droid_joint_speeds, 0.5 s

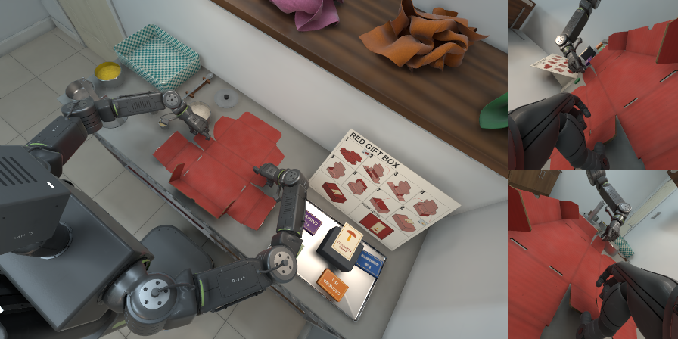R joints 61 39 -73 64 116 -62 -78, 569 -168 42, 2 15 -99, 7 99 15, 29, tips 14 10 91, 13 68 91, 5 36 62, -9 33 56, -18 33 50. L joints 55 41 -65 75 106 -57 -65, 554 146 44, 3 -15 -99, -17 97 -15, 29, tips 13 -11 90, 13 -68 91, 5 -37 63, -8 -34 56, -18 -33 51. Torso joints 685. Base. Camera 206 -308 967, 37 19 -91, 61 -79 8

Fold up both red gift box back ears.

[-0.05, 0.04, 0.10, -0.04, 0.10, -0.07, -0.12, 0.69, -0.002, 0.000, -0.001, 0.000, 0.000, 0.000, 0.000, 0.000, 0.000, 0.000, 0.000, 0.000, 0.000, 0.000, 0.000, -0.04, 0.07, 0.06, 0.00, 0.14, -0.01, -0.13, 0.69, 0.001, 0.001, 0.000, 0.000, 0.000, 0.000, 0.000, 0.000, 0.000, 0.000, 0.000, 0.000, 0.000, 0.000, 0.000, 0.000, 0.000, 0.000, 0.000]
